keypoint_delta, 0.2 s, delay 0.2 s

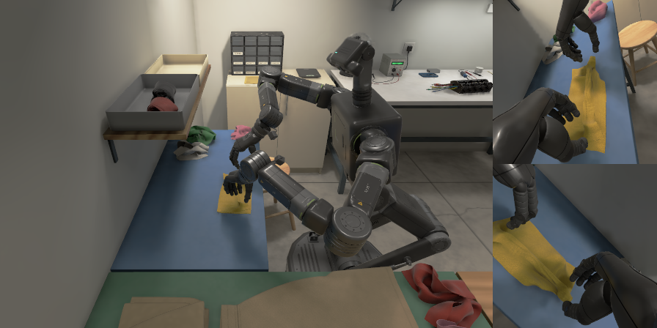R -11 675 1026, -2 100 -1, -98 -2 -20, 34, tips 15 23 124, 21 71 125, 4 72 125, -12 71 121, -28 73 109. L -15 678 835, -1 100 2, 50 2 -86, 36, tips 15 -22 124, 21 -73 126, 4 -73 125, -13 -73 122, -28 -75 109. Base. Camera 1538, 0 55 84, 100 0 0

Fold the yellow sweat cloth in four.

R500477499505500502496500500t500500500i500500500m500500500r500499500l500499500 L500476495503501497498501505t500501500i500500500m500499500r500500500l500500500 B500500500
